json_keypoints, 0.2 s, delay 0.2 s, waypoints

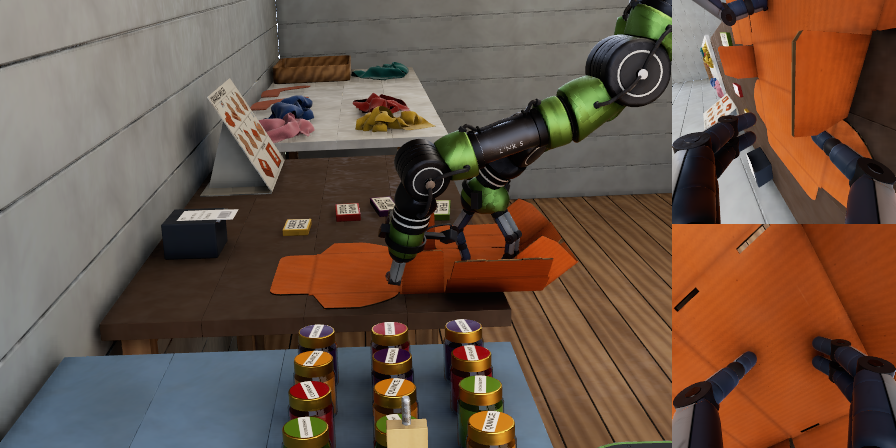R 463 29 799, 0 0 -100, -86 51 1, 61, tips 0 -39 146, 12 39 147, -12 39 147. L 636 141 846, 17 -82 -54, 13 57 -81, 60, tips 0 39 145, 12 -38 147, -12 -38 147. Base. Camera 656 1639 1326, 5 -96 -27, -100 -4 -5
{"right": {"points": [463.4, 28.6, 919.5, 497.7, 8.8, 799.3, 428.3, 49.5, 799.7], "thumb": [0.0, -39.0, 145.5], "index": [11.5, 38.8, 146.7], "middle": [-11.5, 38.5, 146.7]}, "left": {"points": [615.4, 239.3, 911.9, 640.6, 163.4, 813.9, 630.5, 118.1, 879.1], "thumb": [0.0, 39.0, 145.3], "index": [11.5, -38.1, 146.6], "middle": [-11.5, -38.1, 146.6]}, "base": [0.0, 0.0, 0.000]}

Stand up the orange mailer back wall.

{"right": {"points": [461.3, 27.7, 906.8, 488.9, 11.8, 786.6, 432.2, 44.6, 787.1], "thumb": [0.0, -38.4, 145.7], "index": [11.5, 33.7, 147.5], "middle": [-11.5, 37.4, 146.4]}, "left": {"points": [613.2, 231.2, 906.9, 638.6, 154.0, 809.9, 628.1, 109.4, 876.0], "thumb": [0.0, 38.3, 145.0], "index": [11.5, -38.1, 146.5], "middle": [-11.5, -37.6, 146.8]}, "base": [-0.5, 0.6, 0.000]}
